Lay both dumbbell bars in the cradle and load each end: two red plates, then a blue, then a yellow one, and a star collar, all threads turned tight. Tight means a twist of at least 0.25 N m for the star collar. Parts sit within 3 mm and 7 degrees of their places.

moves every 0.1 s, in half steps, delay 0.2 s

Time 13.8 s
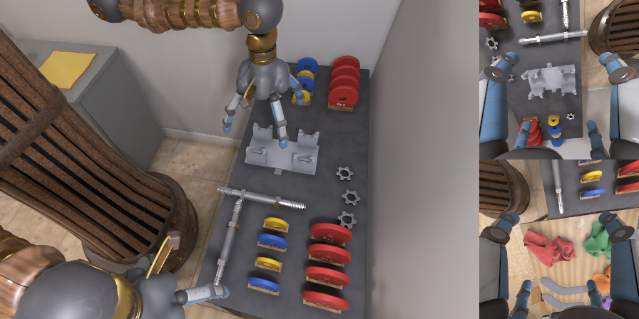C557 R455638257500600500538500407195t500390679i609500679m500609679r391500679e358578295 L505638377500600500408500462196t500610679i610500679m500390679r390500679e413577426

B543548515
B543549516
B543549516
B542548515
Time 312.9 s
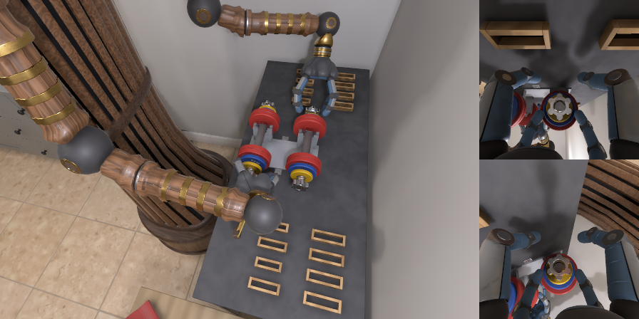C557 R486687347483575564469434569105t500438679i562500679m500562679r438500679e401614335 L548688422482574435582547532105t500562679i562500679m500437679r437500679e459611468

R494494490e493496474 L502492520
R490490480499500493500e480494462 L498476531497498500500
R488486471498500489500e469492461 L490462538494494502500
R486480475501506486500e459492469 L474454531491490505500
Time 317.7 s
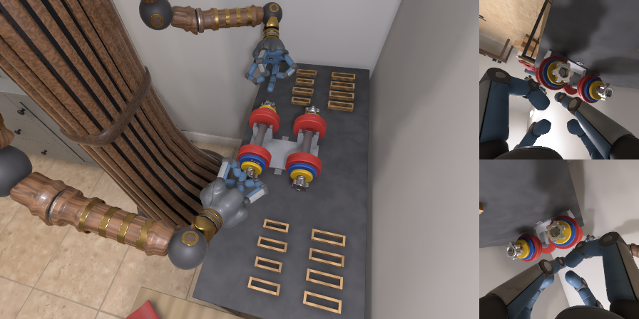C557 R485670343539544581483417553002t500509674i528500638m500531642r471500640e365605319 L510670436492544411541583537015t500500679i534500632m500466632r466500632e417615477

Rr498500498
R501502507 L496502495
R502508517 L494508487
R504510523 L494512481
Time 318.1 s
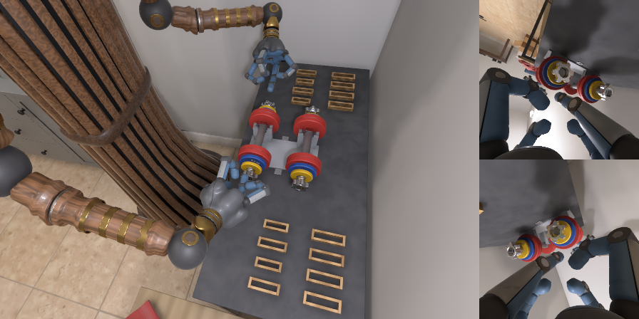C557 R485670343539544581483417553014t500500679i534500632m500534633r466500632e365605319 L510670435492544411541583537015t500500679i534500632m500466632r466500632e417615477

R504512523 L493512480
R503510519 L494508484
L496504493
hold
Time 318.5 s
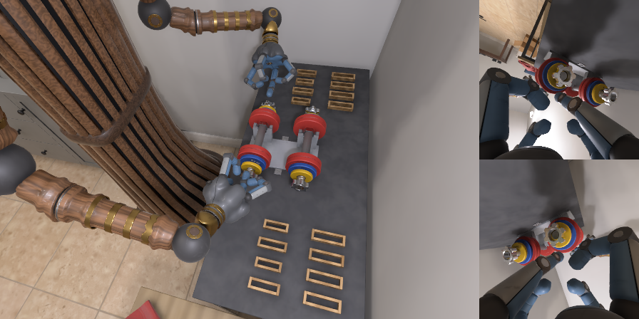C557 R486673347539544581483417553014t500500679i534500632m500534632r466500632e366606320 L509673431492544411541583537015t500500679i534500632m500466632r466500632e416615477

hold
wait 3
R500498503
hold
hold
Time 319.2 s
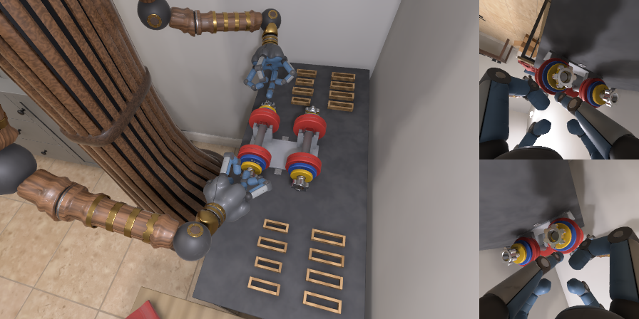C557 R486673348539544581483417553014t500500679i534500632m500534632r466500632e366606321 L509673431492544411541583537015t500500679i534500632m500466632r466500632e415615477

hold
R510502505 L487502498
R522508507 L476506494
R535514509 L466512495
R539520508 L466518498
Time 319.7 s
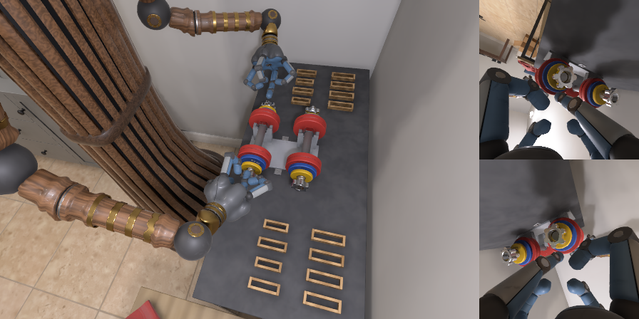C557 R487673348539544581483417553014t500500679i534500632m500534632r466500632e367606321 L508674430492544411541583537015t500500679i534500632m500466632r466500632e415615477

R527524506 L480522499
R511524504 L497524500
R497520503 L507518499
R493514501 L504514499
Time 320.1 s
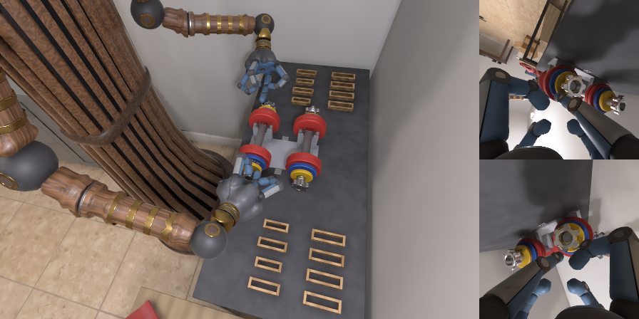C557 R495678350538544581483417553014t500500679i534500632m500534632r466500632e376609324 L502677429492544411541583537015t500500679i534500632m500466632r466500632e410614478

R497516500e505500496 L494516502
R503520500 L484522503
R500526503 L484528503t500505502
R495528504 L491528502t500505503
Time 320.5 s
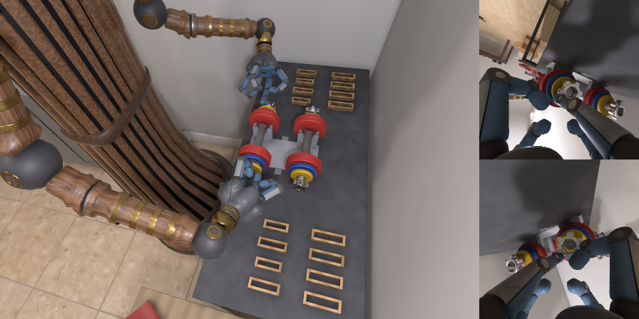C557 R495682350539544581483417553013t500501678i534500632m500534632r466500632e377610325 L503681429492544410541583537012t500497677i534500632m500466632r466500632e412615477

R487526506t500498501 L500528500t500505503
R480524507 L506524498
R471520509 L514520495t500504502
R467514511 L522516494
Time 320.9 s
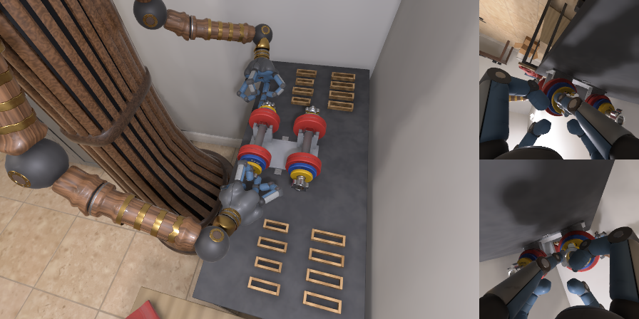C557 R494688350539544581483417553014t500501678i534500632m500534632r466500632e379611326 L501687429492544410541583537014t500499679i534500632m500466632r466500632e412615477

R464508510 L526510493
R464502510t500503499 L530504492t500501500
R467494511 L530496492
R471486509t500504498 L532488491t500498499
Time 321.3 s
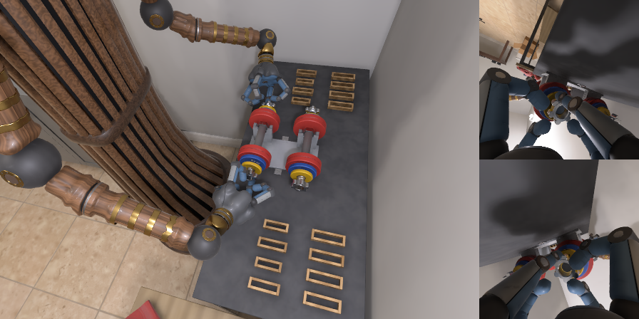C557 R488691352539544581483417553017t500497680i534500632m500534632r466500632e375610326 L505691428492544410541583537018t500503680i534500632m500466632r466500632e418615477

R475482508 L527484492t500498499
R483476507e475488487 L524478495
R488472505t500504498 L517474495t500496498
R495472504 L512472495t500495498
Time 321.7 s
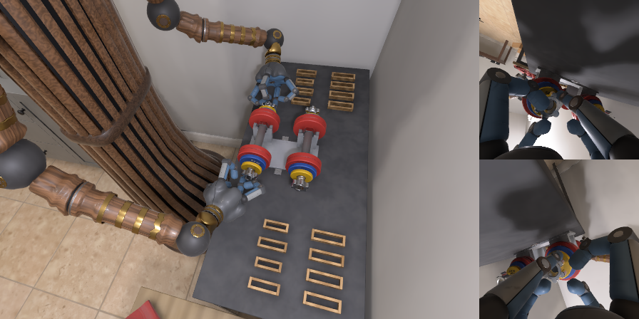C557 R482689354539544581483417554016t500498680i534500632m500534632r466500632e367608325 L512690426492544411541583537019t500504681i534500632m500466632r466500632e424616476

R504470499t500504498 L503470497
R514470498t500503498 L496470501499500498500t500495497
R523474496 L487474503
R529478493 L480478504t500496498
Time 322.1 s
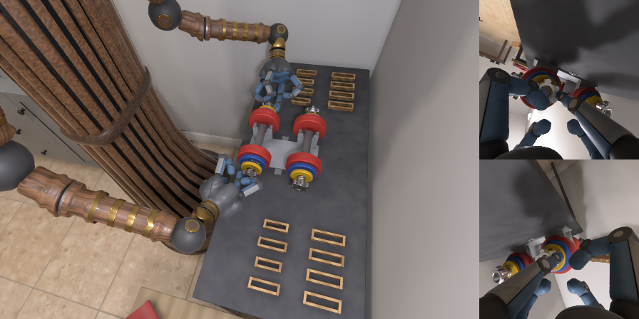C557 R481684354539545581483417554013t500501679i534500632m500534632r466500632e364606323 L515684425492544411541583538017t500502680i534500632m500466632r466500632e424616476

R532484494t500497501 L474484507t500497498
R533490492t500495503 L470490508
R534498494 L468496509t500498499
R532506494t500495503e534510502 L464504510
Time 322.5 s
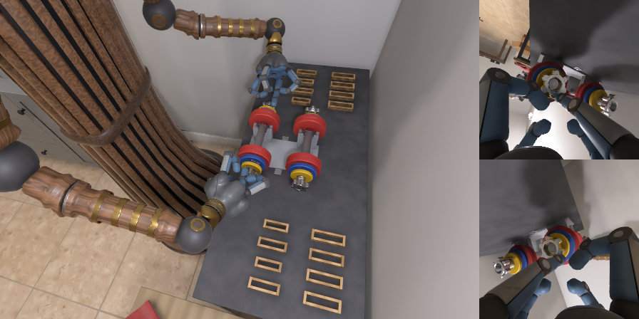C557 R486679353538544581483417553008t500506675i534500632m500534632r466500632e367607323 L512679425493544411542583538014t500499678i534500632m500466632r466500632e419615476

R526512496t500494503 L465510509t500501501
R521516497t500494503 L467518508t500504502
R514522498t500494503 L473522508
R508524501 L480526507t500506503
